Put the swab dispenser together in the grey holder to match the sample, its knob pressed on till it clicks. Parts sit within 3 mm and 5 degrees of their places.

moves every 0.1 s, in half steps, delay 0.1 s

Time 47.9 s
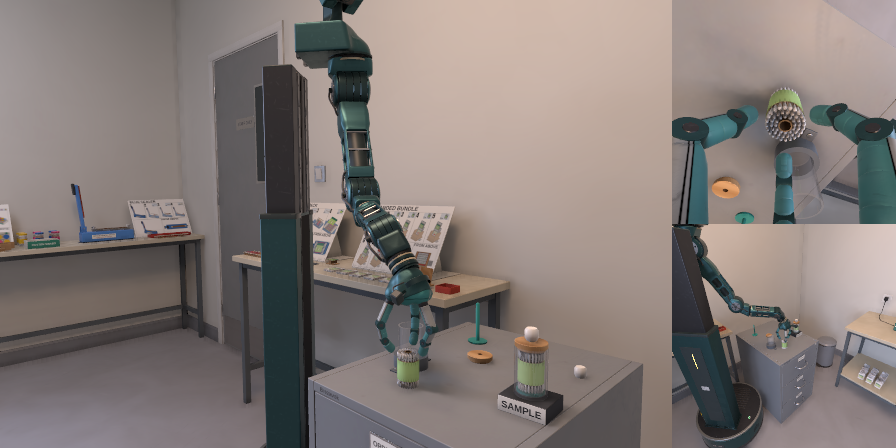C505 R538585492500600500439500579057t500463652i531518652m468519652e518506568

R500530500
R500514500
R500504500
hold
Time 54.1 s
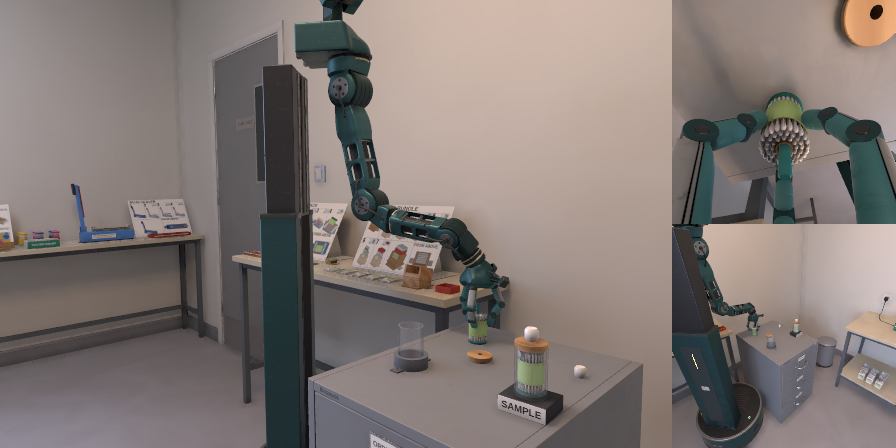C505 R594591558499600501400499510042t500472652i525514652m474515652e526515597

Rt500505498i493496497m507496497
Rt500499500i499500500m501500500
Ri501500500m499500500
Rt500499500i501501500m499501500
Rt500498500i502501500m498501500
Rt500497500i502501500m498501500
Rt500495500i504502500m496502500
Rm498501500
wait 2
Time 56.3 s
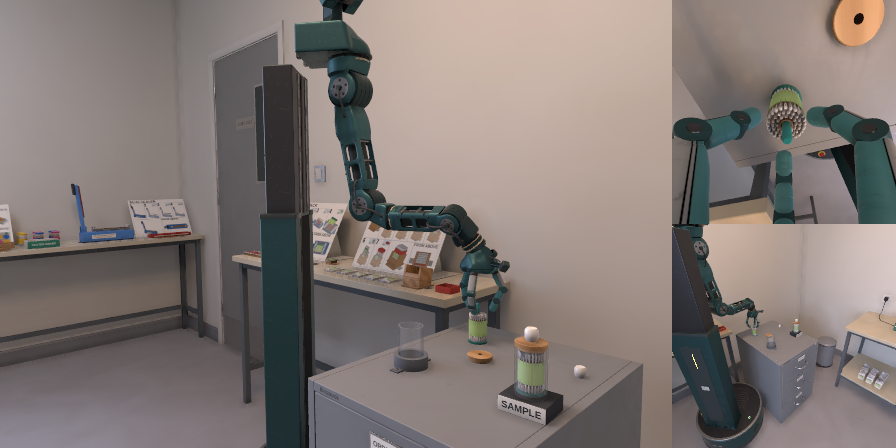C505 R594581559500600500400500510049t500467652i528516653m471517652e524515599

Rt500505500i495497500m504498500
Rt500505500i495497500m504498500
Rt500505500i495497500m504498500
Rt500505500i495497500m504498500
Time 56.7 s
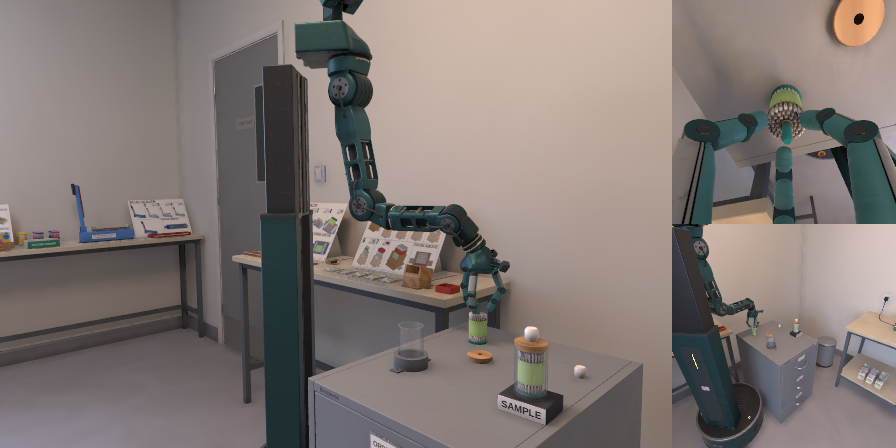C505 R594581559500600500400500510037t500474652i522513653m476514652e524515599

Rt500505500i495497500m504498500
Rt500505500i495497500m504498500
Rt500505500i495497500m504498500
Rt500505500i495497500m504497500
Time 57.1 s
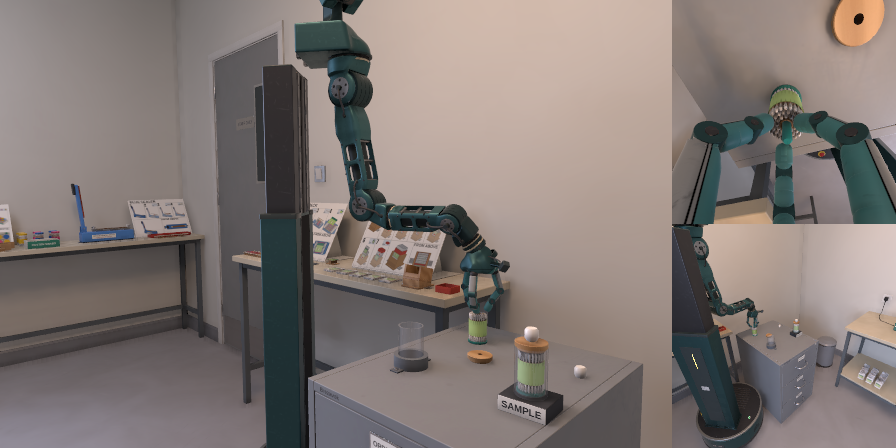C505 R594581559500600500400500510025t500480652i517510653m480512652e524515599

Rt500505500i495497500m504497500
Rt500505500i495497500m504497500
Rt500505500i495497499m504497500
Rt500505500i494497499m505497500
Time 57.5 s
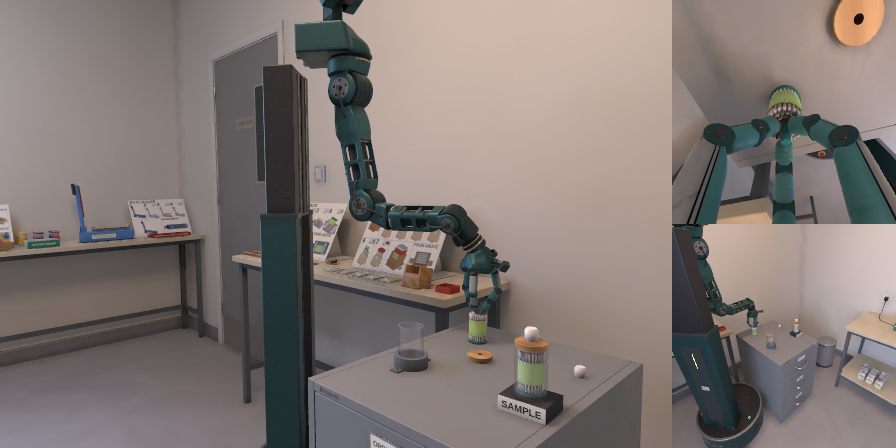C505 R594581559500600500400500510013t500486652i511507653m484509653e524515599

Rt500505500i495497500m505497500
Rt500505500i495497500m505497500
Rt500503498i496498497m505497497
Rt500507495i490494492m511494493
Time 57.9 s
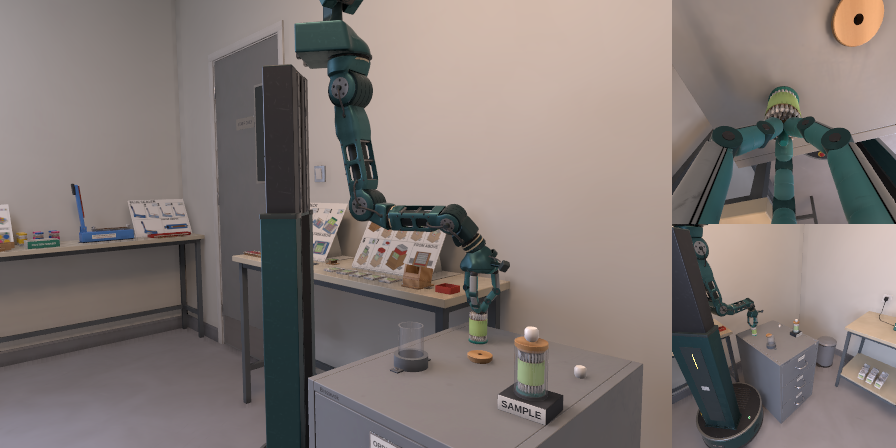C505 R594581559500600500400500510006t500490653i508505654m487507654e524515599

Rt500512492i484491488m517490489
hold
R500500500m516491490
hold
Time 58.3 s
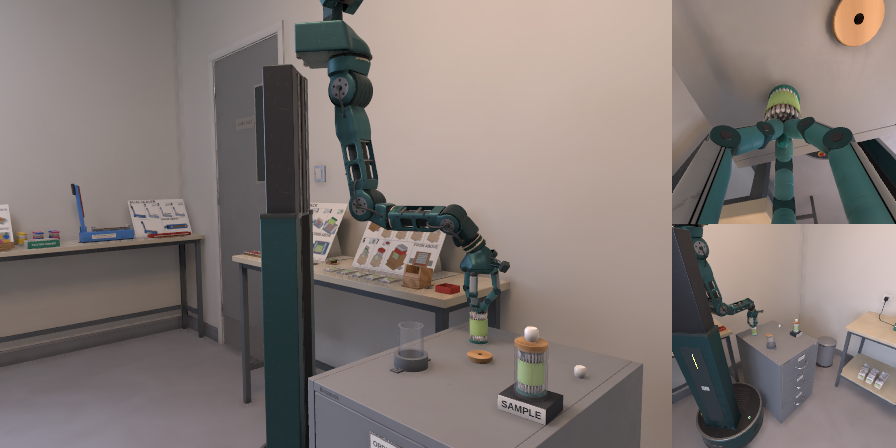C505 R594581559500600500400500510004t500491652i507504652m488507652e524515599

hold
R498476499
R494452495500504500500
R477434481500510500500
R457426467500516500500
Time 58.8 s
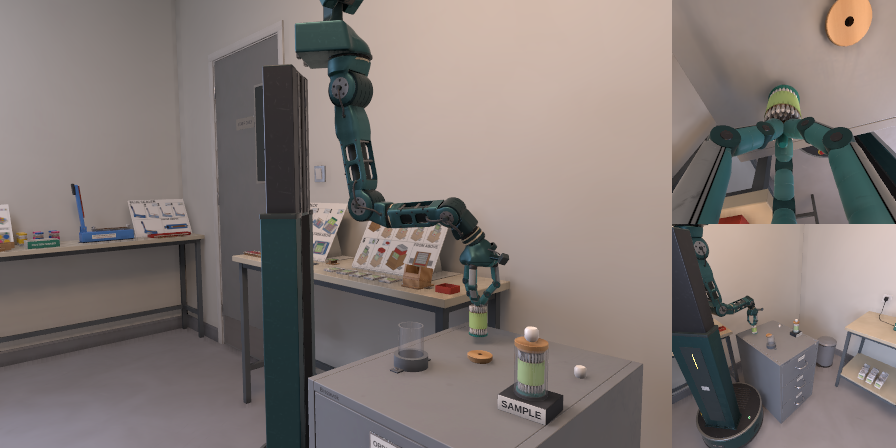C505 R593575558500600500401500511004t500491652i507504652m488507652e523515599

R442430455500522500500
R431442446500528503500
R426456442500530503500
R423462439499530502500
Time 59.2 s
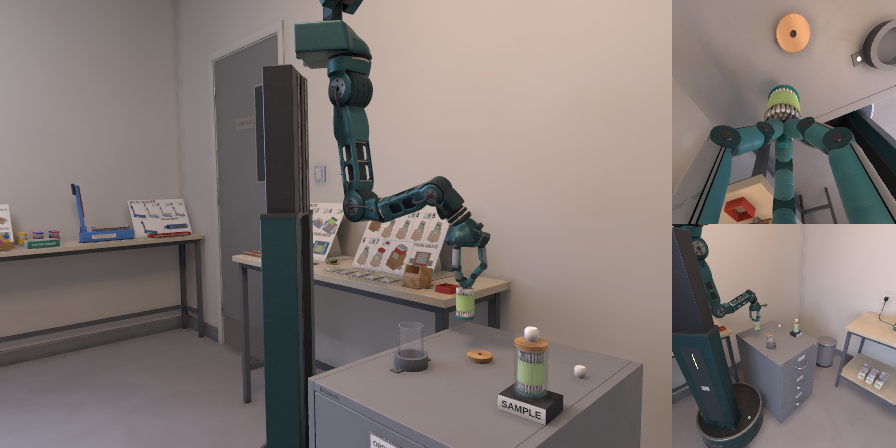C505 R581561548500600500404500528004t500491652i507504652m488507652e520516600

R421468438500530500500
R420470437502532501500
R420474437500532503500
R420480437499532502500
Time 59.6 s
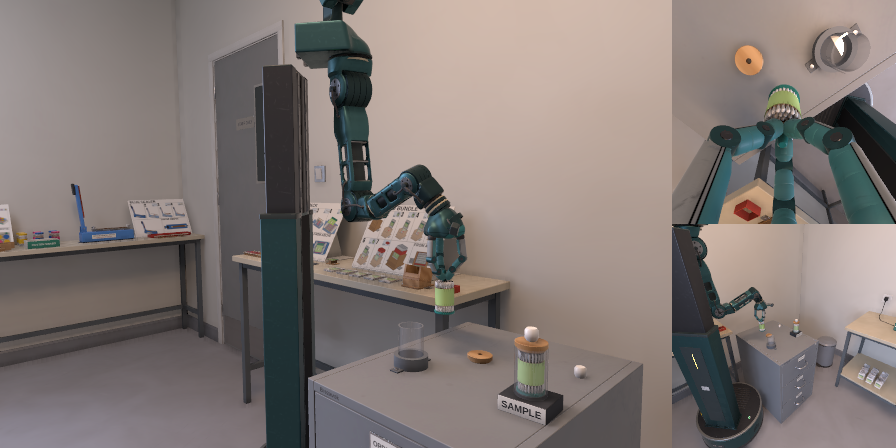C505 R564554535501600501413500549004t500491652i507504652m488507652e518516599

R420484434499532502500
R421488438500530503500
R435494450500524503500
R455500466499518502500
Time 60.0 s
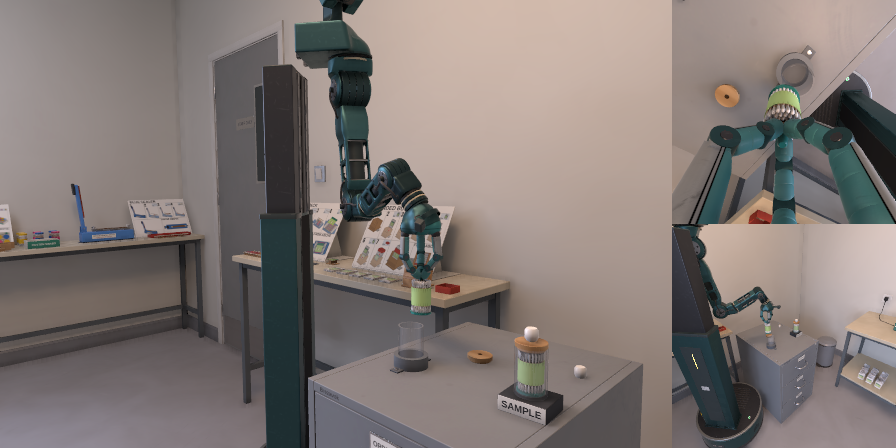C505 R548551522500600501426500567004t500491652i507504652m488507652e517515594

R478502482
R494500495
hold
hold
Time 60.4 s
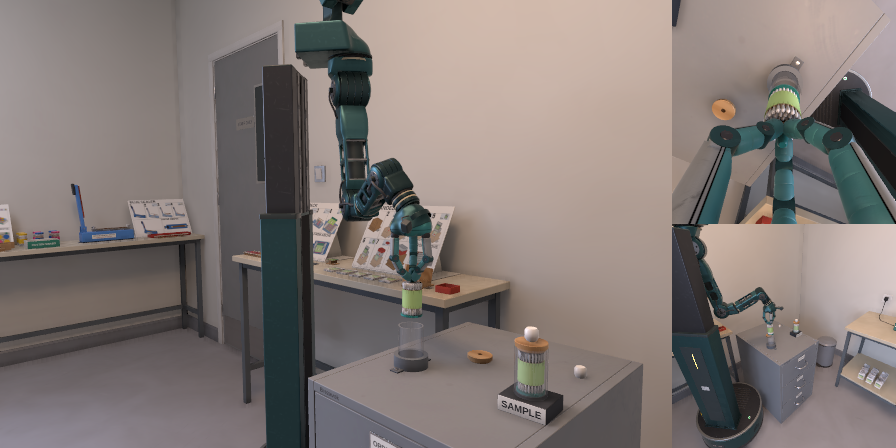C505 R544552519500600500430500571004t500491652i507504652m488507652e516515592

hold
R501516498503500503500
R501530498506500505500i486492491m516490489
R501530498
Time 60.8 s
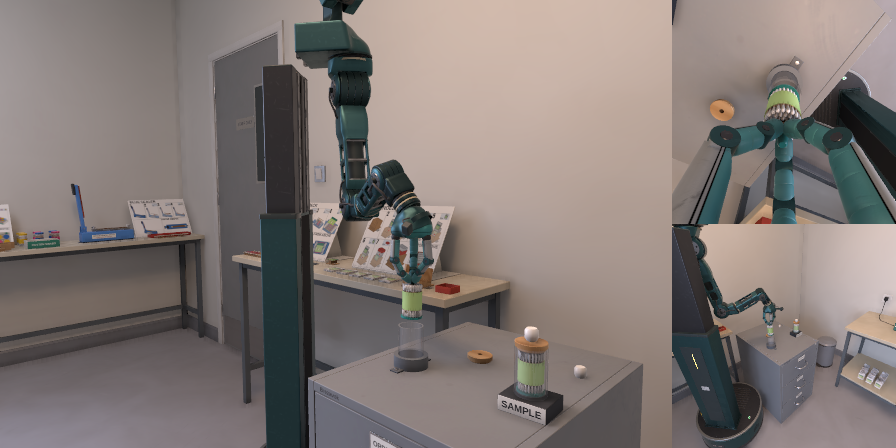C505 R544554519499600502430498571004t500491652i507504652m488507652e517515592

R500520500
R499512502
R499510502
R500512500
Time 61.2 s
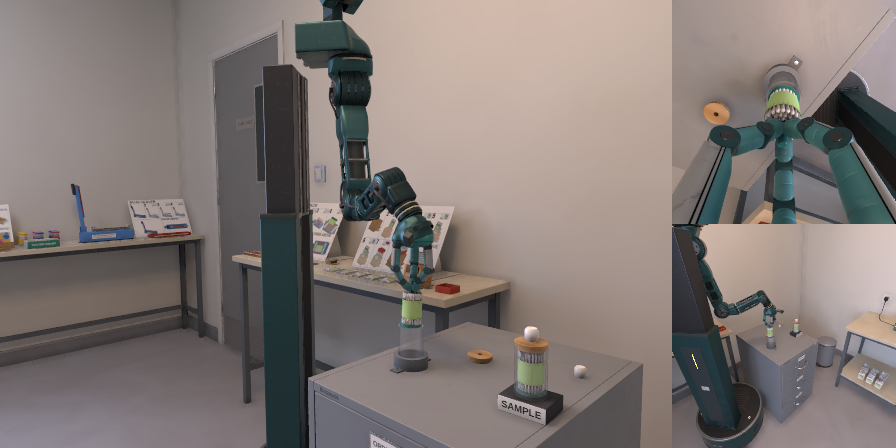C505 R544558518498600503430496571004t500491652i507504652m488507652e517515591

R500518500
R502530501
R500544500
R500558500
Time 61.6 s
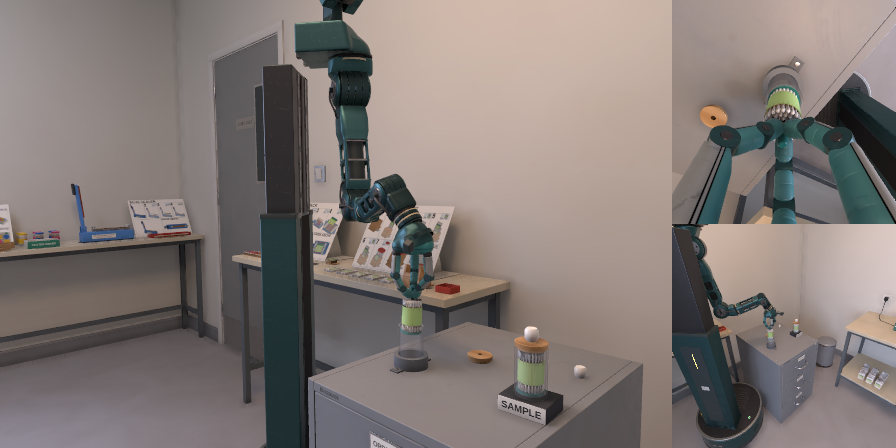C505 R544563519498600503430496571004t500491652i507504652m488507652e517515592

R499566502
R500560503
R500548500
R500534500
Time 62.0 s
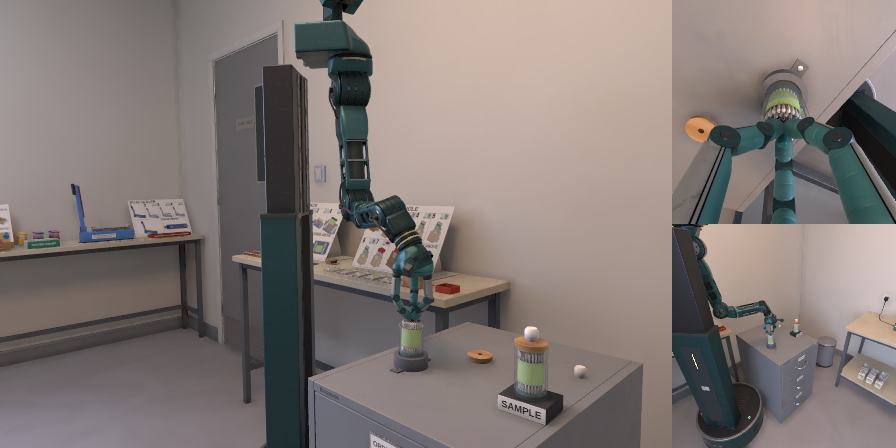C505 R544576519497600503430496571004t500491652i507504652m488507652e516515593

R500522500
R500510500
hold
hold
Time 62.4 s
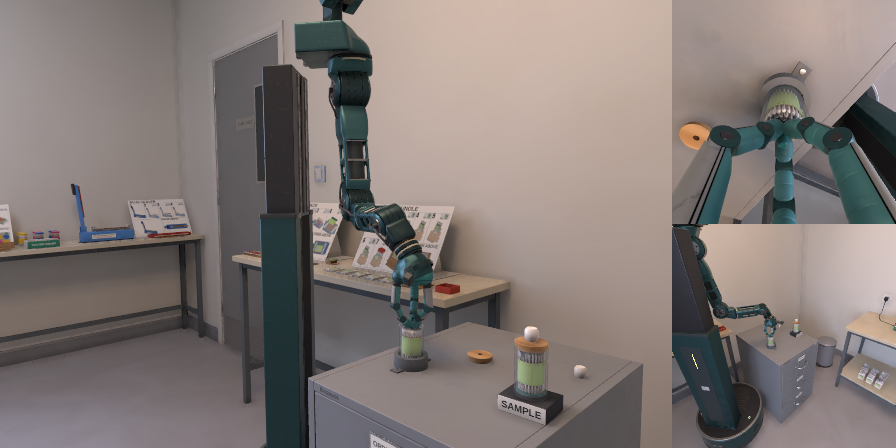C505 R544579518498600503430496571004t500491651i507504652m488507652e516515593

R502504501
Rt500508496i489494493m512492493
Rt500503499i496498498m504497498
Rt500499500i501500500m499500500
R502502501t500499500i501501500
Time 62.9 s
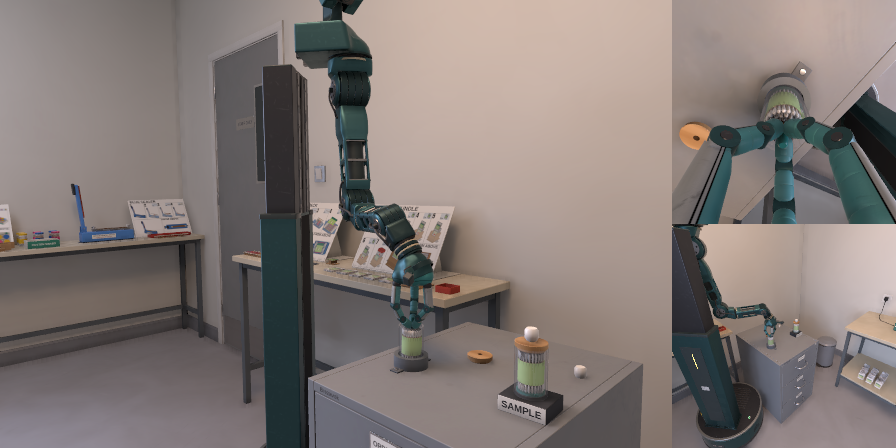C505 R544579518498600503430497571005t500490652i507504652m488507652e516515593

Rt500498500i501501500m499501500
Rt500497500i502501500m498501500
Rt500494500i506503500m496502500
Rt500494500i507504500m496503500
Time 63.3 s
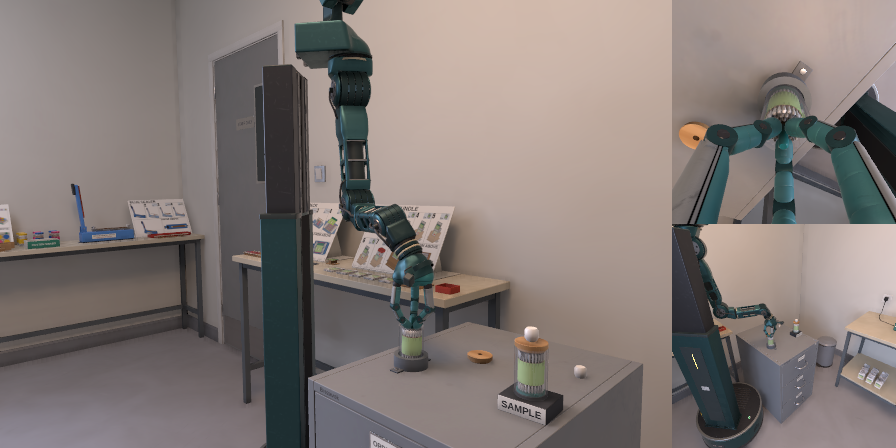C505 R544580519498600503430496571010t500488652i509505652m486508652e516515593

Rm498501500
Rt500497501
R500496500t500494502i504502501m496502501
R500476500t500487501i508505500m490506501
